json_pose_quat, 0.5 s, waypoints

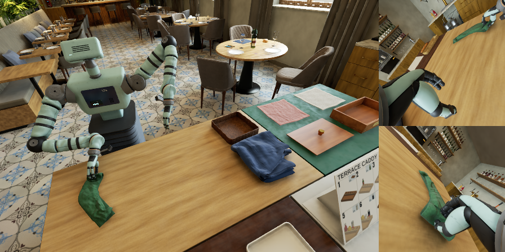R 446 -95 18, 34 -10 -93, 90 -26 36, 8, tips 14 33 101, 17 51 103, 3 56 104. L 325 361 181, 0 0 -100, -96 29 0, 48, tips 12 -9 105, 18 -70 105, 4 -70 105. Base. Camera 1218 313 853, -77 16 -62, 25 97 -6
{"right": {"position": [0.446, -0.095, 0.018], "rotation": [0.147, 0.785, 0.592, 0.108], "gripper": 0.008, "thumb": [0.014, 0.033, 0.101], "index": [0.017, 0.051, 0.103], "middle": [0.003, 0.056, 0.104]}, "left": {"position": [0.325, 0.361, 0.181], "rotation": [0.002, 0.594, -0.804, 0.000], "gripper": 0.048, "thumb": [0.012, -0.009, 0.105], "index": [0.018, -0.070, 0.105], "middle": [0.004, -0.070, 0.105]}, "base": [0.000, 0.000, 0.000]}

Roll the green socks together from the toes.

{"right": {"position": [0.451, -0.096, 0.016], "rotation": [0.147, 0.785, 0.592, 0.109], "gripper": 0.000, "thumb": [0.017, 0.059, 0.088], "index": [0.017, 0.031, 0.095], "middle": [0.004, 0.044, 0.100]}, "left": {"gripper": 0.049, "middle": [0.004, -0.069, 0.105]}}
